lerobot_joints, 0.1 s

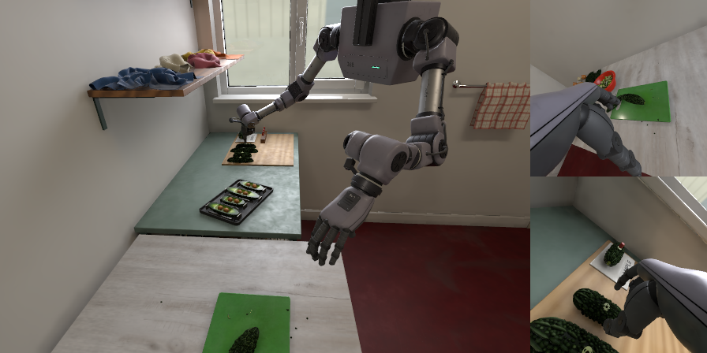R joints -7 42 67 11 -82 119, 245 -701 65, 0 0 -100, -59 -81 0, 35, tips 15 12 124, 24 81 125, 5 44 74, -11 40 66, -27 38 60. L joints 23 24 88 24 -74 -1, 592 424 239, 0 0 -100, -100 0 0, 96, tips 15 12 123, 26 -105 124, 5 -106 125, -16 -106 122, -40 -102 103. Torso joints 585. Base. Camera 962 767 674, -44 -76 -47, -86 51 -3
{"right_j1.pos": -6.8, "right_j2.pos": 42.0, "right_j3.pos": 66.6, "right_j4.pos": 11.5, "right_j5.pos": -81.9, "right_j6.pos": 119.2, "right_grip.pos": 37, "right_thumb_x.pos": 15.0, "right_thumb_y.pos": 11.9, "right_thumb_z.pos": 123.9, "right_index_x.pos": 23.5, "right_index_y.pos": 80.6, "right_index_z.pos": 125.5, "right_middle_x.pos": 5.0, "right_middle_y.pos": 43.6, "right_middle_z.pos": 74.2, "right_ring_x.pos": -11.3, "right_ring_y.pos": 40.3, "right_ring_z.pos": 65.6, "right_little_x.pos": -27.1, "right_little_y.pos": 37.8, "right_little_z.pos": 59.7, "left_j1.pos": 22.9, "left_j2.pos": 23.6, "left_j3.pos": 88.1, "left_j4.pos": 23.8, "left_j5.pos": -74.2, "left_j6.pos": -0.8, "left_grip.pos": 100, "left_thumb_x.pos": 15.0, "left_thumb_y.pos": 12.0, "left_thumb_z.pos": 123.1, "left_index_x.pos": 25.9, "left_index_y.pos": -105.4, "left_index_z.pos": 124.4, "left_middle_x.pos": 5.0, "left_middle_y.pos": -106.2, "left_middle_z.pos": 125.3, "left_ring_x.pos": -16.1, "left_ring_y.pos": -106.3, "left_ring_z.pos": 121.7, "left_little_x.pos": -39.7, "left_little_y.pos": -102.0, "left_little_z.pos": 103.2, "t1.pos": 585.2, "forward.pos": 0.0, "left.pos": 0.0, "turn_left.pos": 0.0}

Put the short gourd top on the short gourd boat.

{"right_j1.pos": -3.8, "right_j2.pos": 39.5, "right_j3.pos": 60.5, "right_j4.pos": 8.6, "right_j5.pos": -78.2, "right_j6.pos": 117.9, "right_grip.pos": 38, "right_thumb_x.pos": 15.0, "right_thumb_y.pos": 11.2, "right_thumb_z.pos": 123.9, "right_index_x.pos": 23.5, "right_index_y.pos": 81.2, "right_index_z.pos": 125.5, "right_middle_x.pos": 5.0, "right_middle_y.pos": 43.2, "right_middle_z.pos": 73.7, "right_ring_x.pos": -11.5, "right_ring_y.pos": 40.3, "right_ring_z.pos": 65.7, "right_little_x.pos": -27.1, "right_little_y.pos": 37.8, "right_little_z.pos": 59.7, "left_j1.pos": 22.9, "left_j2.pos": 23.6, "left_j3.pos": 88.1, "left_j4.pos": 23.8, "left_j5.pos": -74.2, "left_j6.pos": -0.8, "left_grip.pos": 100, "left_thumb_x.pos": 15.0, "left_thumb_y.pos": 12.0, "left_thumb_z.pos": 123.1, "left_index_x.pos": 25.9, "left_index_y.pos": -105.4, "left_index_z.pos": 124.4, "left_middle_x.pos": 5.0, "left_middle_y.pos": -106.2, "left_middle_z.pos": 125.3, "left_ring_x.pos": -16.1, "left_ring_y.pos": -106.3, "left_ring_z.pos": 121.7, "left_little_x.pos": -39.7, "left_little_y.pos": -102.0, "left_little_z.pos": 103.2, "t1.pos": 585.2, "forward.pos": 0.0, "left.pos": 0.0, "turn_left.pos": 0.0}
